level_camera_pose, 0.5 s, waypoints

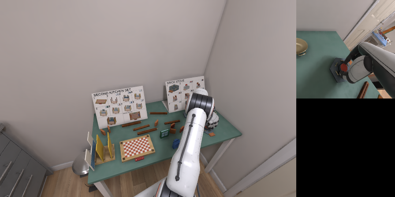R 488 768 628, 2 100 -2, 73 -3 -68, 17, tips 21 40 176, 22 93 178, 10 64 89, -14 61 79, -31 59 72. Base. Camera 798, 0 61 80, 100 0 0
R622692407502600498573497432017t500500500i500500500m500500500r500500500l500500500 B500500500

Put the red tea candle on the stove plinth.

R622692407502600498573497432028t501491501i500507500m500499508r500496504l500499502
